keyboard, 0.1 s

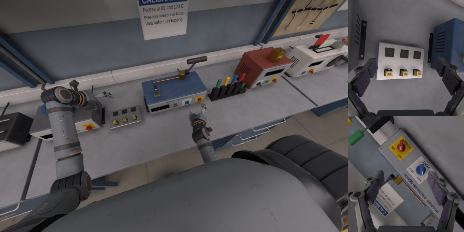R 141 589 416, 7 35 93, -63 74 -23, 85. L -388 510 407, 15 82 56, 84 -40 37, 106. Camera 697, 0 85 52, 100 0 0

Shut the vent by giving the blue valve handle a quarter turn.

R> d3 r2 s3
